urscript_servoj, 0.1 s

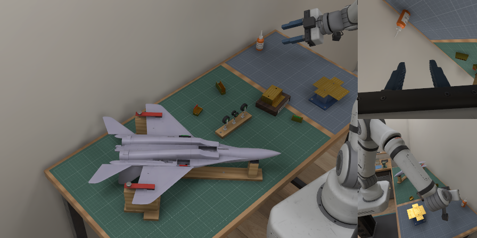R joints 44 32 103 75 63 20, 601 -255 139, 71 51 -49, -71 54 -45, 44. Torso joints 396. Camera -315 817 1131, 57 -40 -72, -57 -82 0
servoj([0.7649, 0.5594, 1.8019, 1.3031, 1.0926, 0.3440])
rq_move(152)
set_torso([0.396])

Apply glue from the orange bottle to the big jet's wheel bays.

servoj([0.7344, 0.6580, 1.7884, 1.5310, 1.0242, 0.4964])
